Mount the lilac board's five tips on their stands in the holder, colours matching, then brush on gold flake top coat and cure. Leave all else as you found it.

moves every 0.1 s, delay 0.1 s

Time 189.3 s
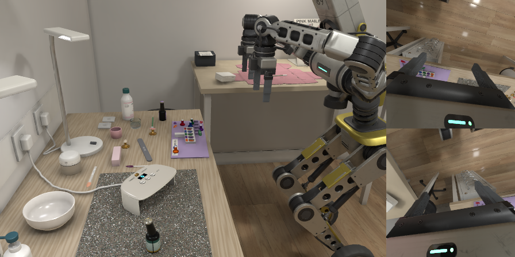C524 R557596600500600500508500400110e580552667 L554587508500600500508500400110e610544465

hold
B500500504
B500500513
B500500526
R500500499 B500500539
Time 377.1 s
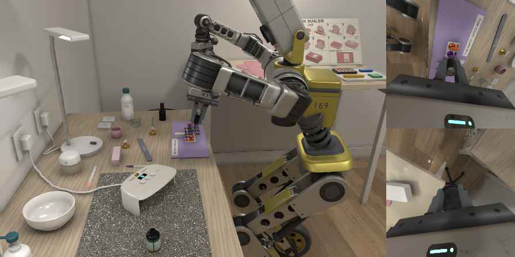C524 R509599637500600500438500422035e570575659 L501619528474597498404474492018e503553460

L499505501
L496503500
L495500499
L493500499
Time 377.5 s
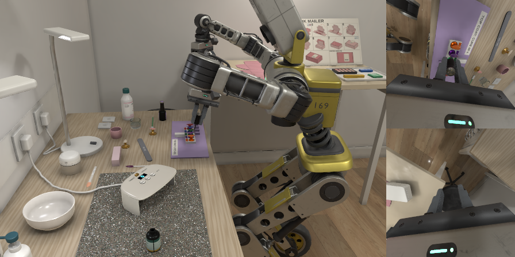C524 R509599637500600500438500422035e570575659 L500620528475597498404475492018e503554460

L493500499
L495498499
L500498500
L506498501
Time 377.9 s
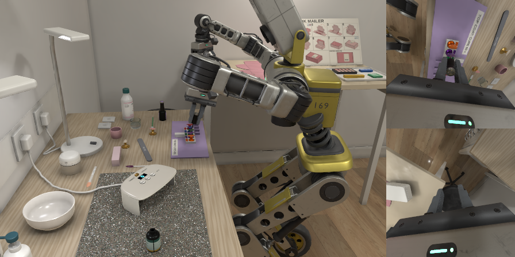C524 R509599637500600500438500422035e570576659 L498620528475597498404474492018e503554459

L509501501
L506503500
L501503500
L497502500
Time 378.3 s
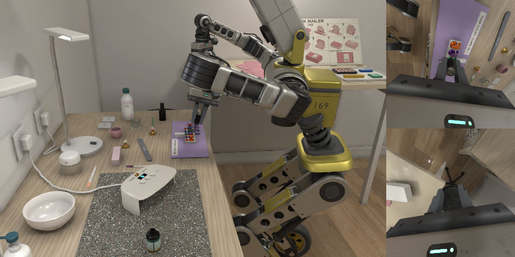C524 R509599637500600500438500422035e570575659 L501620528474597498404474492018e503554460

L495500500
L493500499
L493500499
hold
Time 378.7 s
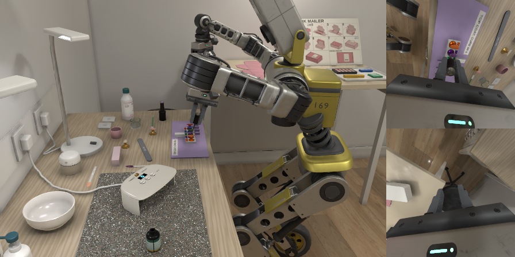C524 R509599637500600500438500422035e570575659 L499620528475597498404475492018e503554459

hold
hold
hold
L498498501500500497500
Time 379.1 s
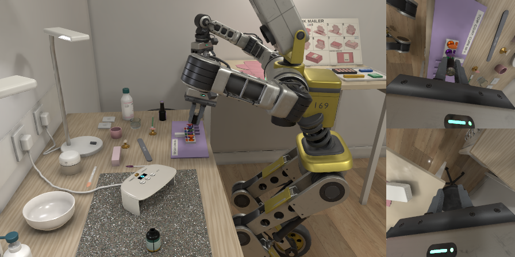C524 R509599637500600500438500422035e570575659 L498620528474597498404474492018e503554459

L496497502501500494500
L493497504501500489500e499503498
L492499506501500485500
L491500507502500483500
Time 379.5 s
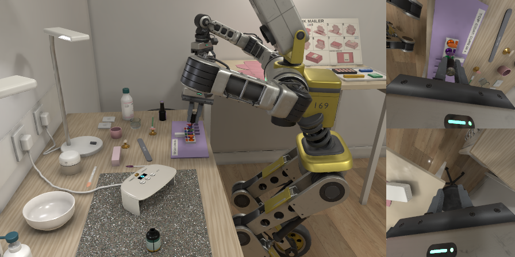C524 R509599637500600500438500422035e570575659 L496619529487599499401487492018e502556459

L491501506502500483500
L491500505502500484500
L491500506502500484500
L492501505501500486500
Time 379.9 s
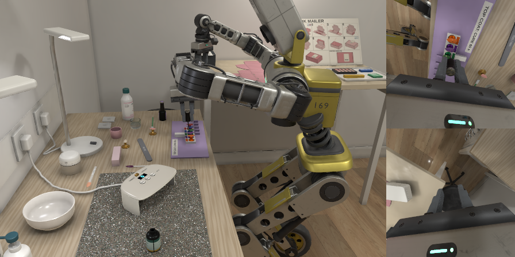C524 R509599637500600500438500422035e570575659 L492619532512599501401512492018e499563461

L494501504501500489500
L497503503500500494500
L500505501
L503503500
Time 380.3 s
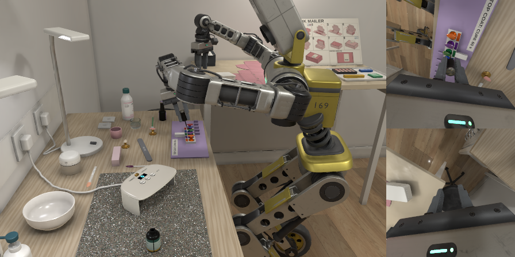C524 R509599637500600500438500422035e570575659 L490620534526597502404526492018e498566464

L505500500
L506499500
L506499501
L504498501
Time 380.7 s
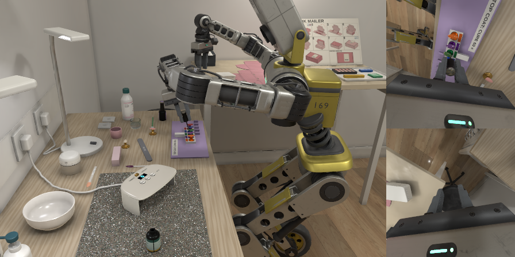C524 R509599637500600500438500422035e570575659 L492620534525597502404525492018e498566464

L500497500
L494498499
L491501499
L494504500
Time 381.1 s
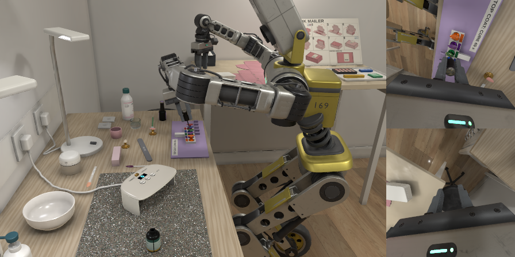C524 R509599637500600500438500422035e570575659 L491619534526597502404526492018e498566464

L499504500
L503502500
L505500500e501496499
L506499500
